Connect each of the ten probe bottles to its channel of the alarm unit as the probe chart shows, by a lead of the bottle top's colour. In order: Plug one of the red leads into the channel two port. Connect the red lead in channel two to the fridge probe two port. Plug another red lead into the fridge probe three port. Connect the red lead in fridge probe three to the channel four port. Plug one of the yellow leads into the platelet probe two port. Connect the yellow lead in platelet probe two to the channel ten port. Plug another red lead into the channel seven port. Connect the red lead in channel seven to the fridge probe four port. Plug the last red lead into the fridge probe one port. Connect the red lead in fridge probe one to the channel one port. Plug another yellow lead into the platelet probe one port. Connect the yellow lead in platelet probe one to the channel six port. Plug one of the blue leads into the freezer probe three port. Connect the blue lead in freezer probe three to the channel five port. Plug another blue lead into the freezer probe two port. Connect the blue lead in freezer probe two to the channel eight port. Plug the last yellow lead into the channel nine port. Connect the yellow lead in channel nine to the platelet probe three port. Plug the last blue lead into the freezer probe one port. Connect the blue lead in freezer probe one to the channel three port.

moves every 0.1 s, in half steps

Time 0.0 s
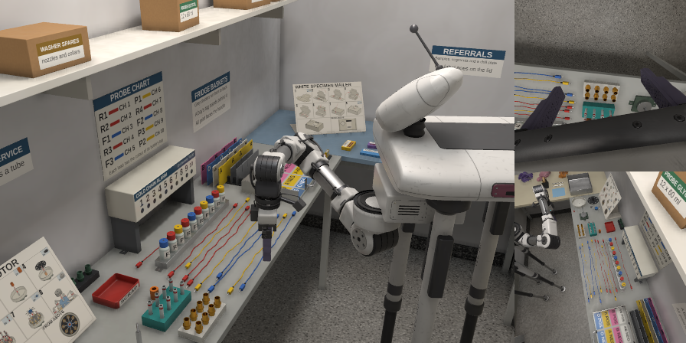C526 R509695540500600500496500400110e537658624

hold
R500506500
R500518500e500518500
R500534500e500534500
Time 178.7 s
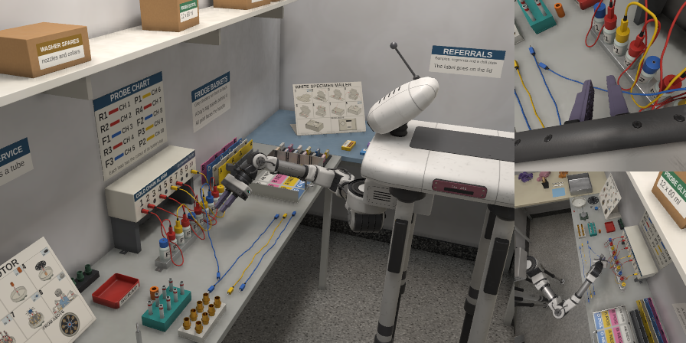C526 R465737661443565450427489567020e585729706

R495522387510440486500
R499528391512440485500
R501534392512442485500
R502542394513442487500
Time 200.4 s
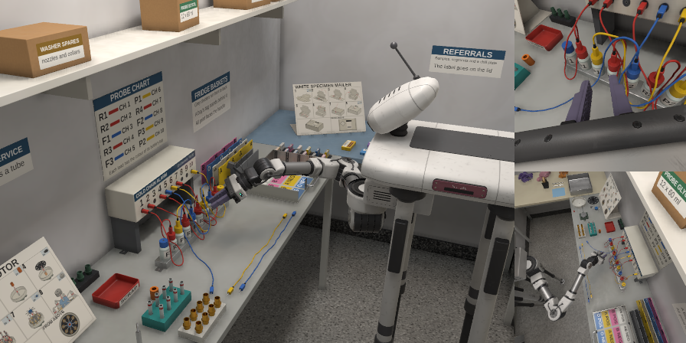C526 R459729659419555479470491595026e588715708

R502500389510442486500
R498508389510442486500
R496514389508442487500
R497522391510442486500
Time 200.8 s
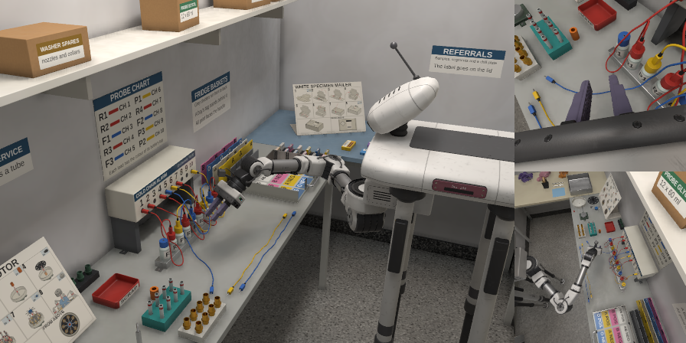C526 R459730636440565453432490573026e572713705

R500528394510444486500
R505536397510444486500
R511546401510444486500
R516558410510444486500
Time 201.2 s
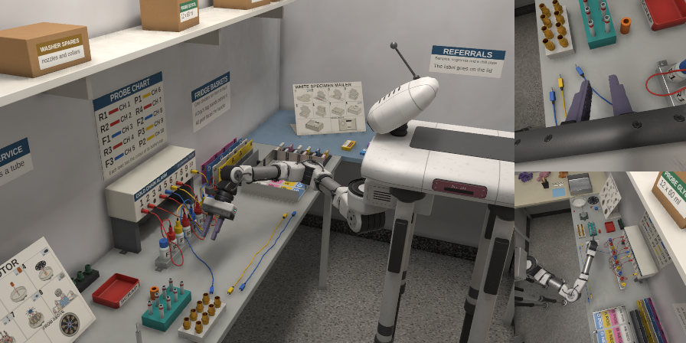C526 R460738613471574439408495538026e551715698

R518572424510444486500
R516582442509454489500
R510586461506470492500
R507578478503484497500
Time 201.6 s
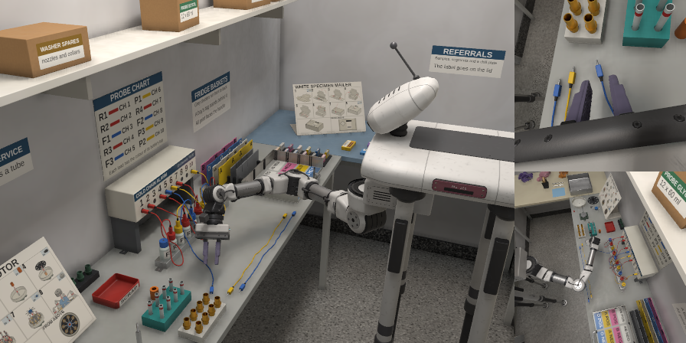C526 R463755600499579438400502505026e537722689

R506558492
R502536499
hold
hold
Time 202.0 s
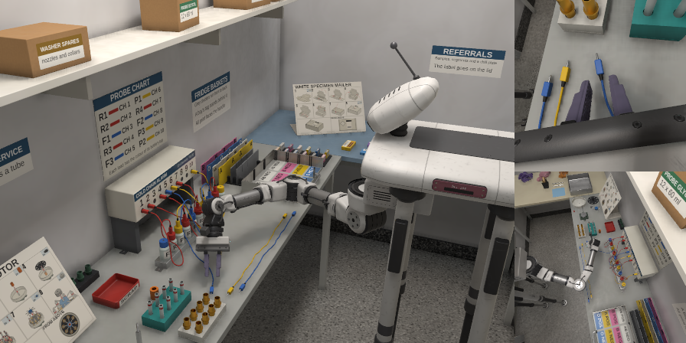C526 R464763599500579439400502502026e537726688

R500500500
hold
R501504489
R500510470
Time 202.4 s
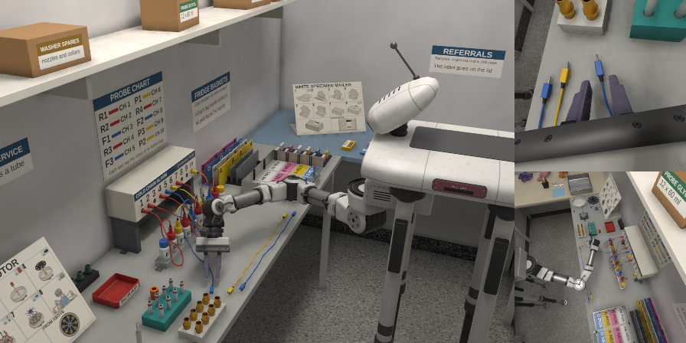C526 R464764597500579439400502502026e536726688

R500520462501500502500
R500528464
R499528473501500502500
R499524485
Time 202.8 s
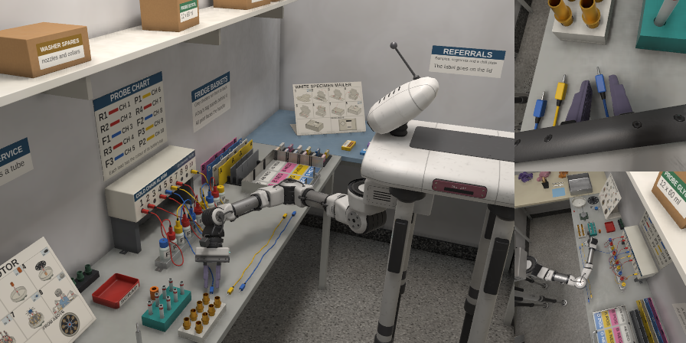C526 R464770590499580439400501502026e533728685

R501518496
hold
hold
R500504500500500500474
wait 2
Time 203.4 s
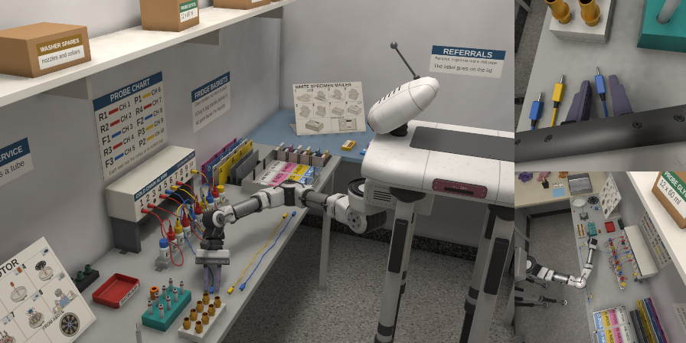C526 R464771590499579439400500502026e534729685

hold
hold
hold
R499490503
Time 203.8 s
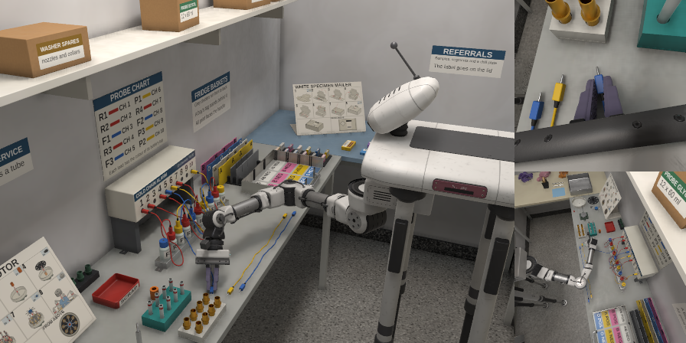C526 R464771590499579439400500502011e534729685

R498466511
R493438530500510500500
R490418552500524500500
R486410570500540500500
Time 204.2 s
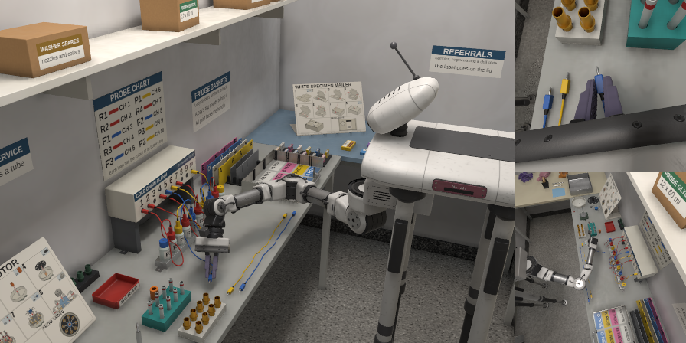C526 R463759596493579440401500511011e537723688

R482416582500550500500
R480424589500556500500
R477430594500556500500
R477436599500556500500
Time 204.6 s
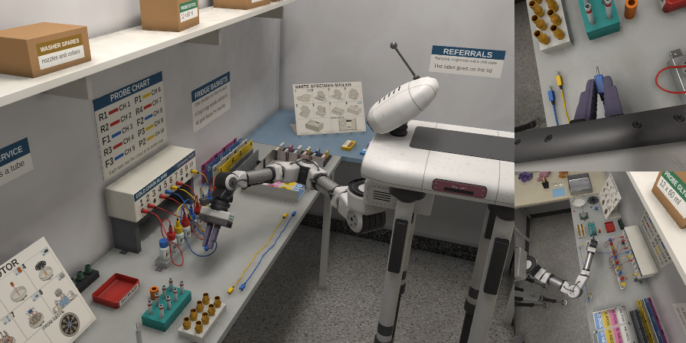C526 R459744613473579446410500544011e550711697

R475442601500558500500
R476446603500558500500
R477448605500558500500
R475452608500558500500
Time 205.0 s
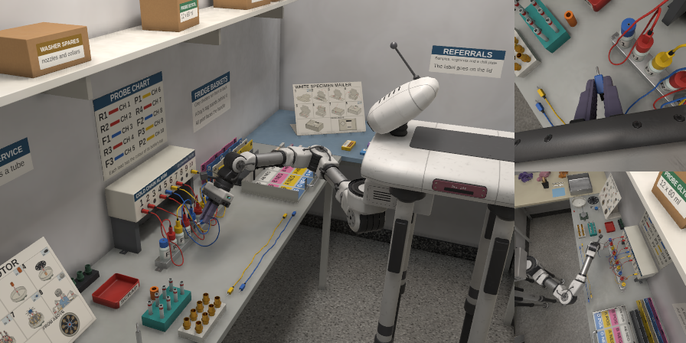C526 R453730638451579464441500581011e561699701

R476456610502558499500
R477462611502556499500
R477466611501558502500
R477470613501558502500
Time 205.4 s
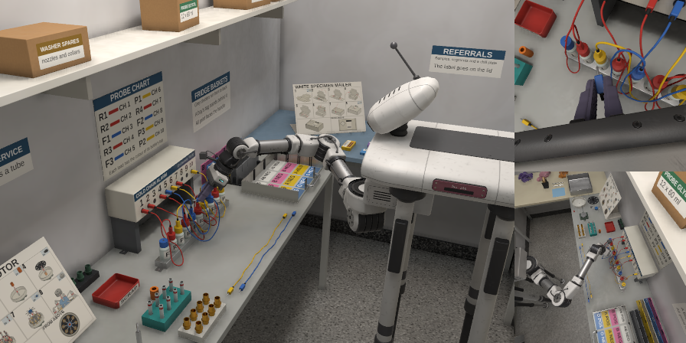C526 R448721662440579488481500598011e568688700

R478474615502558499500e502464489
R478482615502558499500e489490493
R477490618500558500500e479502494
R479504617500548500500e479506494
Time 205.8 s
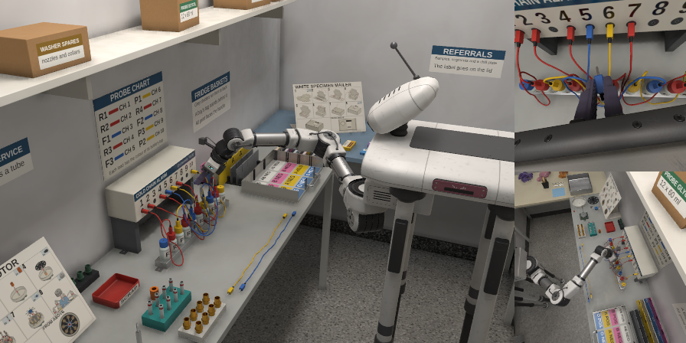C526 R444717687441579514524500597011e566684698

R479518611502532499500e482512498
R477534594503516501500
R476550572
R476554546
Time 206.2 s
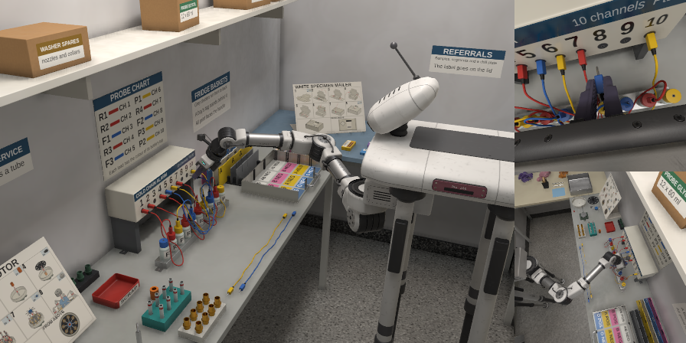C526 R439723708444579524538499592011e562689699

R475544525500500500500
R480526511
hold
R500502500
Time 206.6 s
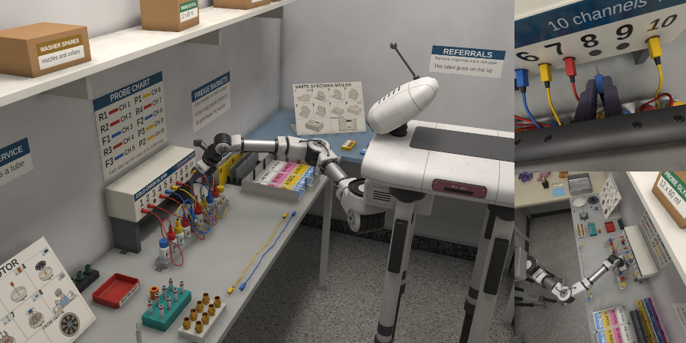C526 R436729711444579524539499592011e559693699

hold
R500500500
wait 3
R498500501
R492500503
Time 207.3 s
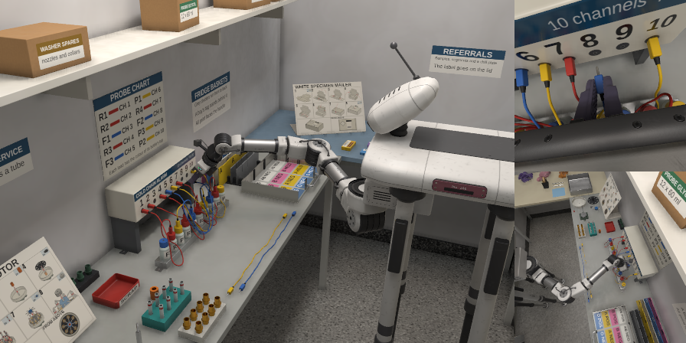C526 R436729711444579524538499592011e559693699

R489500504
R489500506
R489498506
R489498506
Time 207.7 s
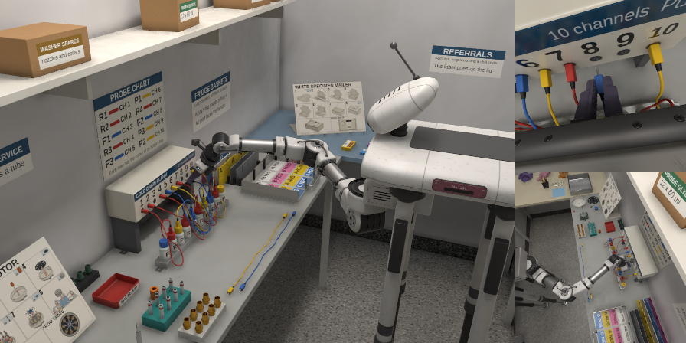C526 R433729712444579524538499592011e556693698

R489500506
R491500503
R489500504
R489500504
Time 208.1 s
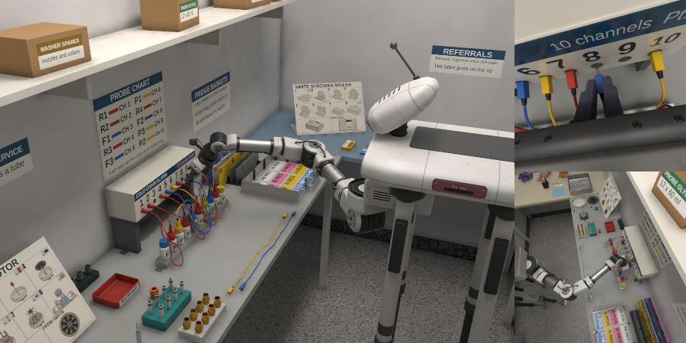C526 R431729714444579524538499592011e554694697

R489500504
R487502505
R487502505
R487502505
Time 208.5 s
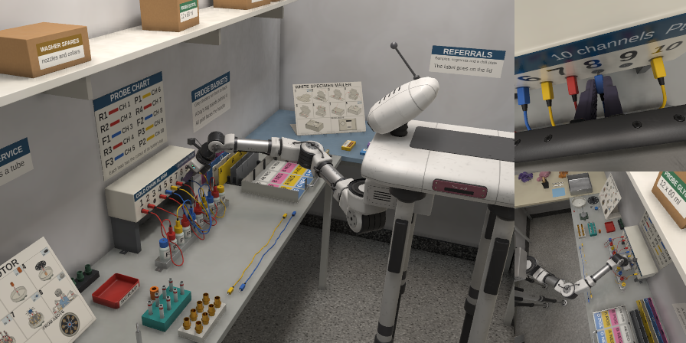C526 R429729714444579524539499592011e552694696

R485502505501500502500
R483502506
R480502509
R481502506
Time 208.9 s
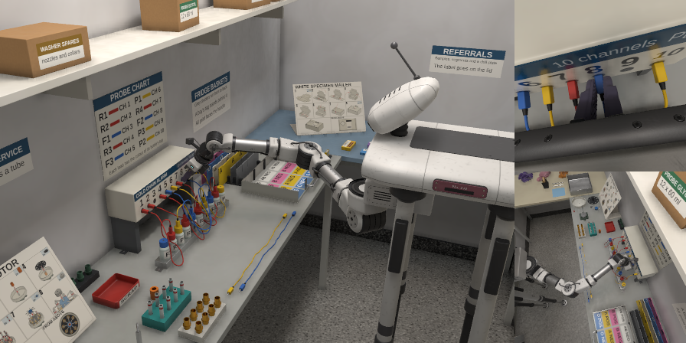C526 R428729715444580524539499592011e550695695

R478502510
R498502501501500502500
hold
hold
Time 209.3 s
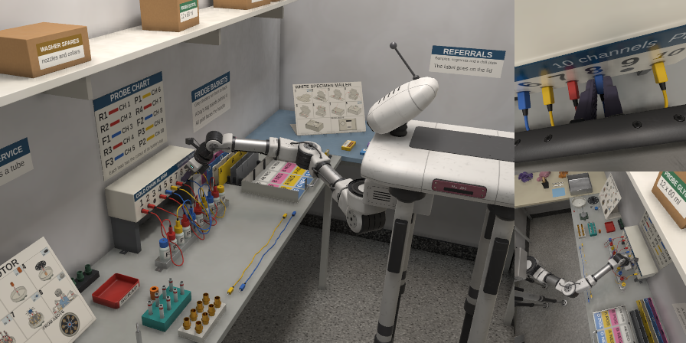C526 R428729715445580524539499592011e550694695

R498502501501500502500
hold
hold
R500500500500500500500
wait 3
R500500500500500500513
hold
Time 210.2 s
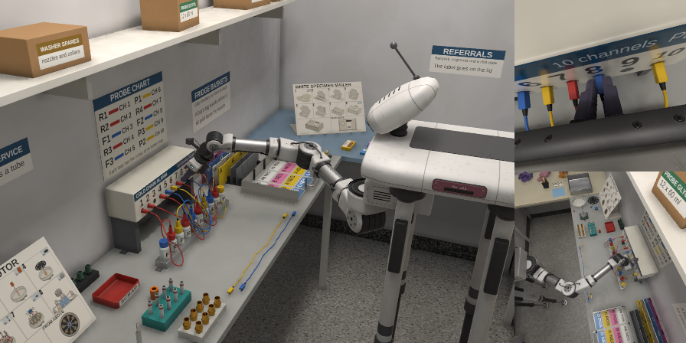C526 R428729715444579524539499592011e550694695

hold
hold
hold
hold
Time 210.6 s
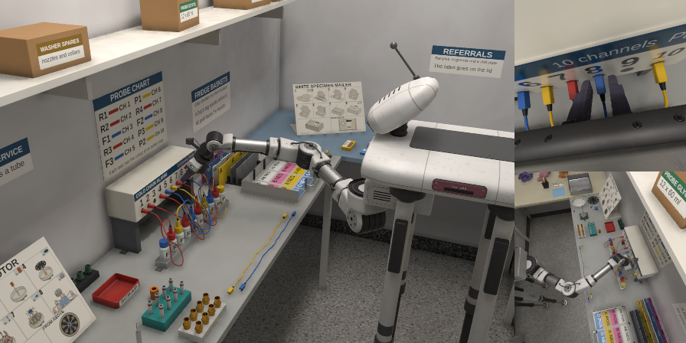C526 R428729715444579524539499592024e550694695

R504494499
R514474493501500502500
R528452484501498502500
R543436471501492502500
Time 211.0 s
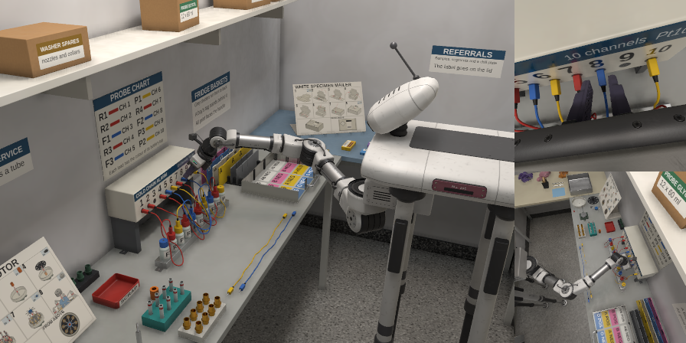C526 R432722712443579524537499593024e554691696

R552436453501482502500
R553450427499470503500
R554470403498460501500
R551488390499456503500
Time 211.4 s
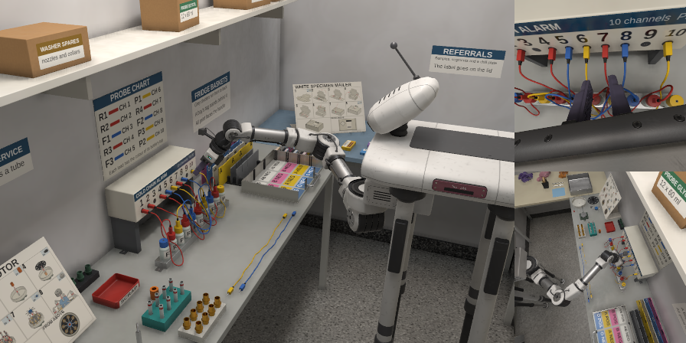C526 R443713695438578510515500599024e566687700

R549500382499454503500
R547510378497454503500
R547514378497452503500
R545520379497452503500
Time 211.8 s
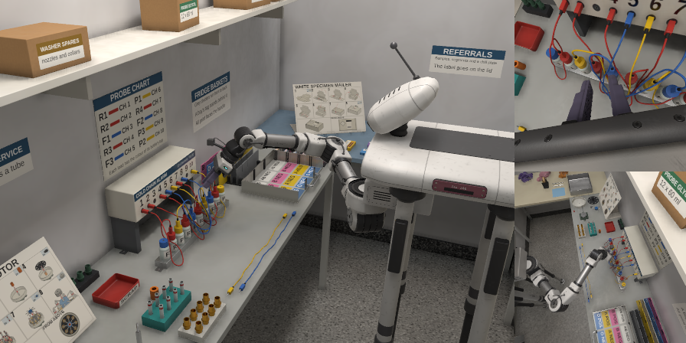C526 R453715670436576487481501598024e574692703

R545524379497454503500
R546530381499454503500
R547536383499452503500
R545542383497452503500
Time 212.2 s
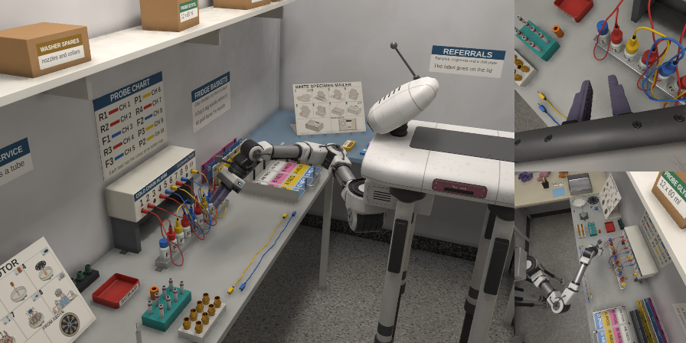C526 R463722644443575466449501586024e575700705

R543548386497454503500
R545554390497454503500
R544562394499452503500
R544568399499454503500
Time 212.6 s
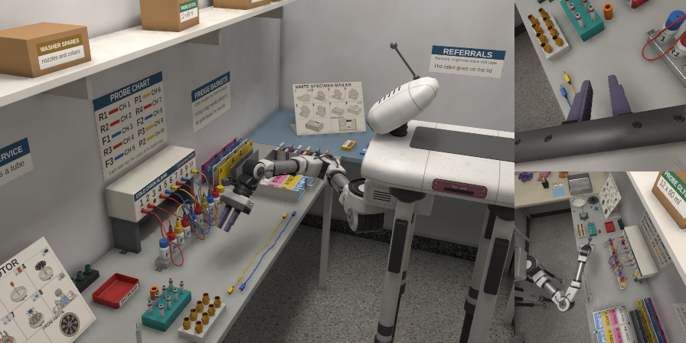C526 R472734621456573447423500564024e570712705

R541574404499456503500
R540584412499458503500
R536590424499464503500
R527586442499480503500
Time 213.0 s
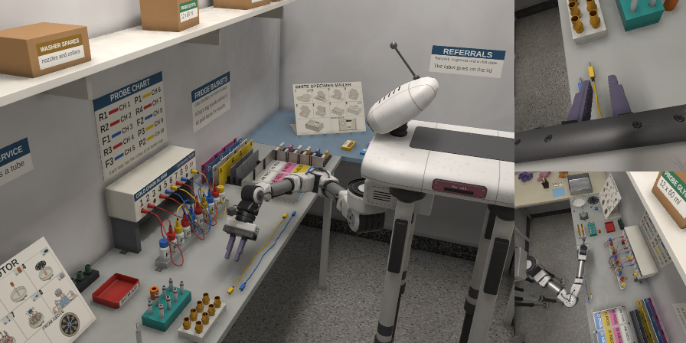C526 R480753603471572436408499540024e562725702

R518576460498492501500
R510560480
R504542492
R502520499
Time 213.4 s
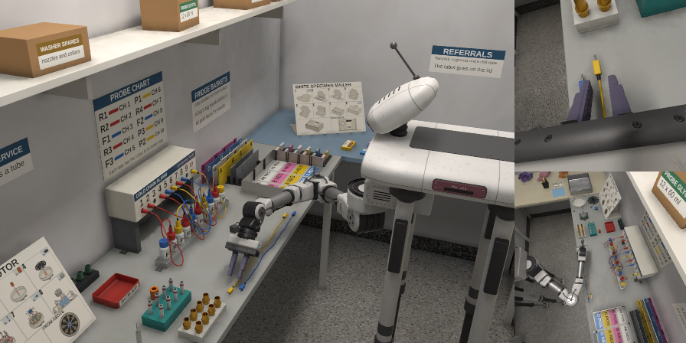C526 R482765599473571436408499538024e562732701

hold
hold
R491504480
R485510461501500497500
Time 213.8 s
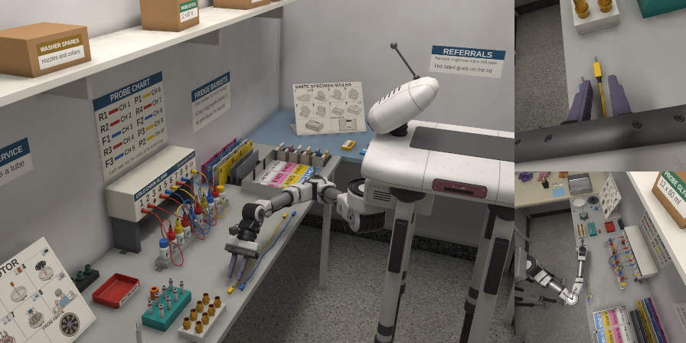C526 R481765596473572436408499538024e560732700

R483520457
R486524465
R492524477
R497520491
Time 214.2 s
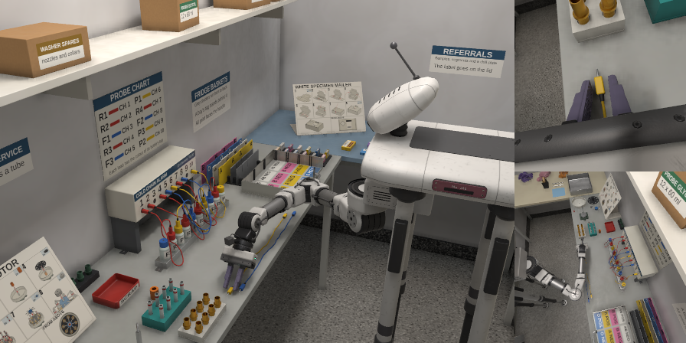C526 R479770590473572436408500538024e553733697

R499512498
R500504500
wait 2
R500504500500500500476
hold
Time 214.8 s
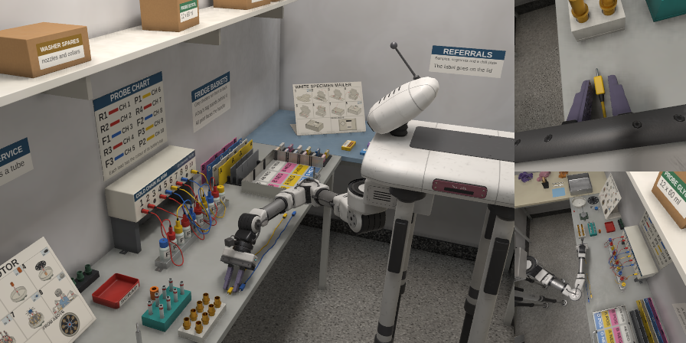C526 R479771590473572436408500539024e553734697

hold
hold
hold
hold
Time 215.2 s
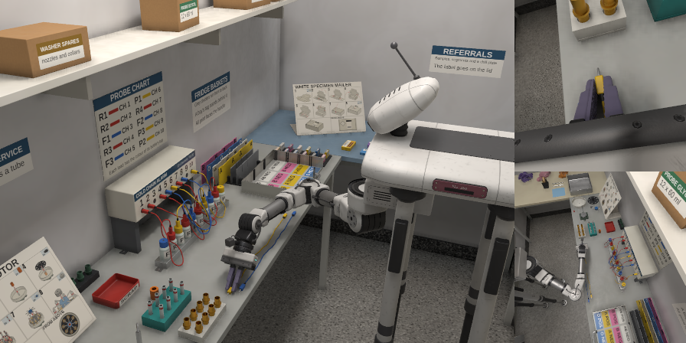C526 R479771590473572436408500539011e553734697

R495490504
R495464510e498488501
R490434527500508500500
R484414552500520500500
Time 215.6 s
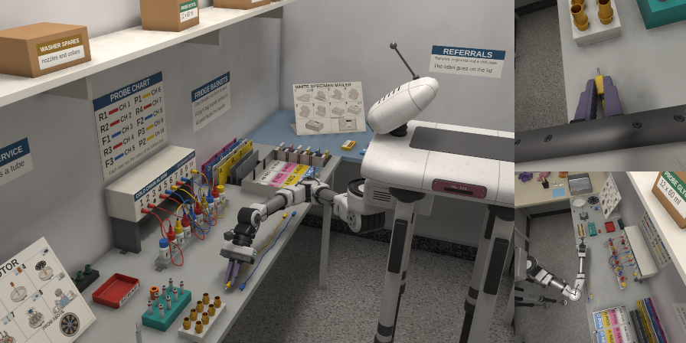C526 R478764592472572437409500541011e554731698

R477410575500530500500
R472416592500540500500
R469424601500546500500
R467430606500546500500
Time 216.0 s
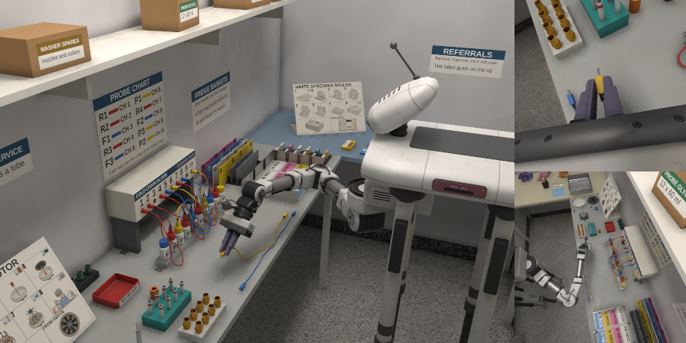C526 R473747608457572445421500561011e564719703

R466438611500546500500
R465442613500548500500
R463446616500548500500
R465452615500548500500
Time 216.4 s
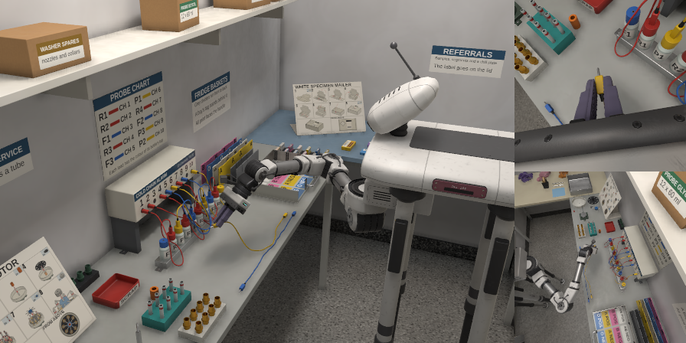C526 R465732636440572465451500587011e574709706

R464456618500548500500
R465458620503546501500
R465462622503546501500
R466466624500548500500
